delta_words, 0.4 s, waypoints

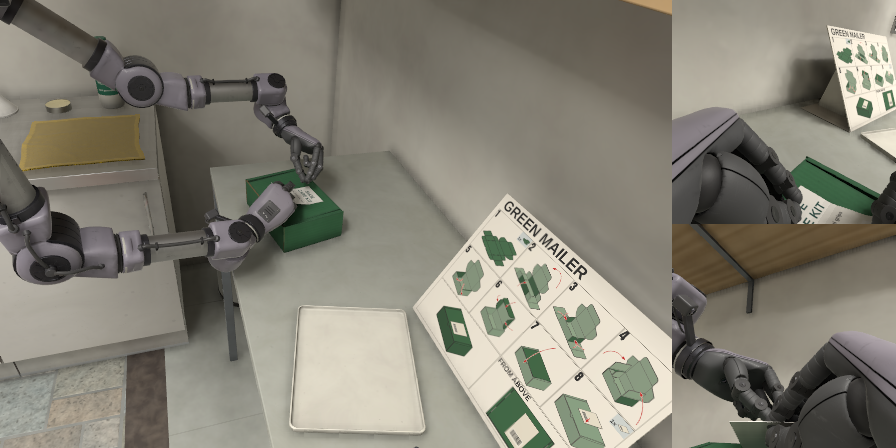R -89 612 960, 19 35 92, 61 -78 17, 0, tips 15 40 123, 21 50 125, 5 52 125, -12 43 55, -28 40 51. L -33 608 1024, 3 71 -70, -99 12 9, 0, tips 15 -41 124, 21 -51 125, 5 -49 125, -12 -41 60, -27 -38 55. Base. Camera 722, 4 59 81, 100 -7 0

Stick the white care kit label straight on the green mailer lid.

R right 0 tipright 1 open 1t502510497i499491496m500498499r500499500l500499501 L down 22 near 28 ccw 1t501496499i500502499m500500499r500500500l500500500 B500499500
